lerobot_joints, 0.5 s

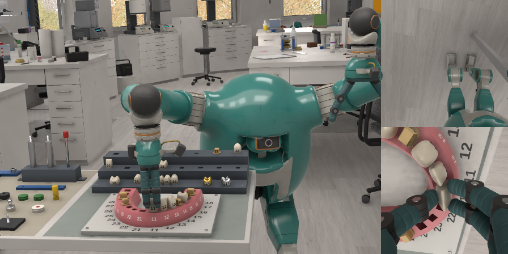R joints 131 58 -89 40 104 -100 9, 673 -340 71, -2 1 -100, 100 3 -2, 7, tips 0 -14 146, 12 10 147, -12 10 146. L joints 140 70 -67 89 -66 115 -32, 499 199 208, 0 0 -100, 0 -100 0, 126, tips 0 75 145, 12 -74 147, -12 -74 147. Torso joints 314. Base. Camera 1867 -270 510, -97 2 -22, 3 100 -4
{"right_j1.pos": 131.1, "right_j2.pos": 58.4, "right_j3.pos": -88.6, "right_j4.pos": 39.7, "right_j5.pos": 104.0, "right_j6.pos": -100.3, "right_j7.pos": 8.6, "right_grip.pos": 5, "right_thumb_x.pos": 0.0, "right_thumb_y.pos": -13.7, "right_thumb_z.pos": 145.7, "right_index_x.pos": 11.5, "right_index_y.pos": 10.2, "right_index_z.pos": 146.7, "right_middle_x.pos": -11.5, "right_middle_y.pos": 10.3, "right_middle_z.pos": 146.1, "left_j1.pos": 140.0, "left_j2.pos": 69.7, "left_j3.pos": -67.0, "left_j4.pos": 89.2, "left_j5.pos": -66.2, "left_j6.pos": 115.5, "left_j7.pos": -31.9, "left_grip.pos": 100, "left_thumb_x.pos": 0.0, "left_thumb_y.pos": 75.1, "left_thumb_z.pos": 145.4, "left_index_x.pos": 11.5, "left_index_y.pos": -74.0, "left_index_z.pos": 146.6, "left_middle_x.pos": -11.5, "left_middle_y.pos": -74.0, "left_middle_z.pos": 146.5, "t1.pos": 313.9, "forward.pos": 0.0, "left.pos": 0.0, "turn_left.pos": 0.0}

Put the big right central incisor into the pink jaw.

{"right_j1.pos": 131.5, "right_j2.pos": 58.2, "right_j3.pos": -88.5, "right_j4.pos": 39.2, "right_j5.pos": 103.8, "right_j6.pos": -100.7, "right_j7.pos": 8.4, "right_grip.pos": 9, "right_thumb_x.pos": 0.0, "right_thumb_y.pos": -16.1, "right_thumb_z.pos": 145.8, "right_index_x.pos": 11.5, "right_index_y.pos": 12.4, "right_index_z.pos": 146.8, "right_middle_x.pos": -11.5, "right_middle_y.pos": 12.7, "right_middle_z.pos": 146.2, "left_j1.pos": 140.0, "left_j2.pos": 69.7, "left_j3.pos": -67.0, "left_j4.pos": 89.2, "left_j5.pos": -66.2, "left_j6.pos": 115.5, "left_j7.pos": -31.9, "left_grip.pos": 100, "left_thumb_x.pos": 0.0, "left_thumb_y.pos": 75.1, "left_thumb_z.pos": 145.4, "left_index_x.pos": 11.5, "left_index_y.pos": -74.0, "left_index_z.pos": 146.6, "left_middle_x.pos": -11.5, "left_middle_y.pos": -74.0, "left_middle_z.pos": 146.6, "t1.pos": 313.8, "forward.pos": 0.0, "left.pos": 0.1, "turn_left.pos": 0.0}
